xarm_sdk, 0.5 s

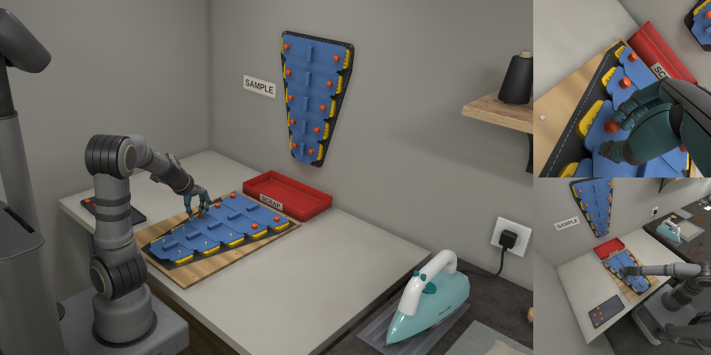R 429 185 47, 0 0 -100, 100 -2 0, 25, tips 12 20 105, 18 58 106, 3 58 105. Base. Camera -379 -830 809, 66 60 -44, 69 -73 4
arm.set_servo_cartesian([429.2, 185.1, 47.4, 179.8, -0.2, 89.1])
arm.set_gripper_position(266)
arm.move_thumb(12.1, 20.1, 105.1)
arm.move_index(17.9, 58.1, 105.5)
arm.move_middle(2.9, 57.9, 104.9)
base.move(0.0, 0.0, 0.0)

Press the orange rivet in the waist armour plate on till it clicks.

arm.set_servo_cartesian([427.0, 184.0, 29.3, 180.1, 0.0, 89.1])
arm.set_gripper_position(276)
arm.move_thumb(12.3, 19.9, 105.0)
arm.move_index(18.0, 58.2, 105.7)
arm.move_middle(3.6, 59.3, 105.8)
base.move(-0.1, 0.0, 0.0)
